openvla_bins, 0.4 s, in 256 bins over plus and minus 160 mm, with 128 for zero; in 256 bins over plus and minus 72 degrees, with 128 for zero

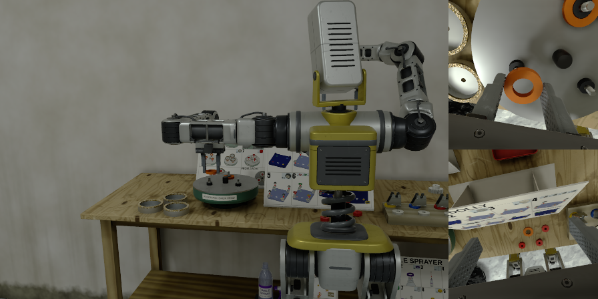R 455 -167 1708, 3 98 22, 99 1 -17, 110. L -51 81 1734, 3 98 21, 98 1 -18, 45. Base. Camera 594, -3 -98 -21

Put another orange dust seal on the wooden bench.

128 128 128 128 128 128 255 190 129 105 128 128 128 95 128 128 128
